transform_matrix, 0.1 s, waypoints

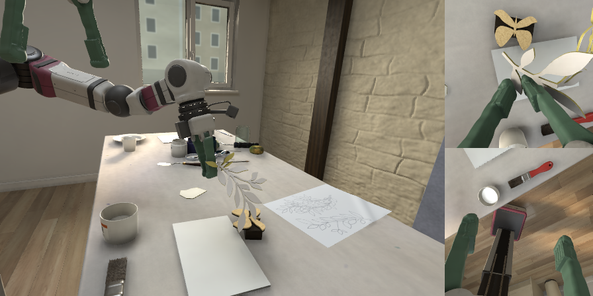R 528 2 366, 0 0 -100, 0 -100 0, 100. L 646 219 147, 31 -2 -95, 69 -68 24, 9. Camera 850 -233 346, -35 89 -28, 93 37 4
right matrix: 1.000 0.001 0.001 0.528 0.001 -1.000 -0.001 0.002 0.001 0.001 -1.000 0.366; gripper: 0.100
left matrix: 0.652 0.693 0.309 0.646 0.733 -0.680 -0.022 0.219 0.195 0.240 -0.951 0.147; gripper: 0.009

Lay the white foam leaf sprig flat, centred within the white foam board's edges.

right matrix: 1.000 0.001 0.000 0.527 0.001 -1.000 0.000 0.002 0.000 0.000 -1.000 0.366
left matrix: 0.752 0.598 0.279 0.655 0.629 -0.777 -0.030 0.199 0.199 0.198 -0.960 0.134; gripper: 0.007
